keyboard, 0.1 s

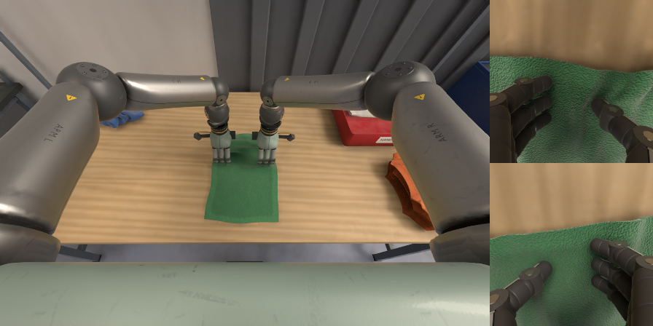R 82 669 469, -1 100 0, 0 0 -100, 42, tips 0 -31 144, 23 29 147, 0 30 146, -23 30 147. L -88 670 473, 0 100 0, 1 0 100, 42, tips 0 31 145, 23 -29 147, 0 -29 147, -23 -29 147. Base. Head 0 57. Camera 1493, 0 84 54, 100 0 0

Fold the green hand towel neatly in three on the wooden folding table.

R> f1 L> f1 x1
